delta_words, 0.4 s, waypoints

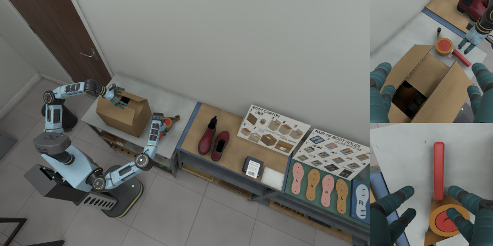R -184 1355 612, -1 100 0, -84 -1 54, 45, tips 19 -31 131, 19 31 131, -19 31 131, -19 -31 131. L -426 1092 738, 61 78 16, 26 -1 -97, 110, tips 19 64 131, 19 -63 131, -19 -63 131, -19 63 131. Base. Camera 1482, 0 89 45, 100 0 0

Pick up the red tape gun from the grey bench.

R left 4 down 28 away 5 tipaway 0 close 34t500512497i500483495m500482495r500517495 L down 1 open 1i500500500m500500500r500500500 B500500500
